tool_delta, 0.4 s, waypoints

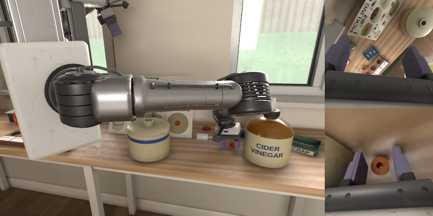R 281 444 758, 22 98 0, -84 19 51, 46. L -219 -38 1010, 36 93 10, 26 0 -96, 94. Base. Camera 466, -1 33 95, 100 3 0

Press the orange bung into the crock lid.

R500500500500500500496 B500500500
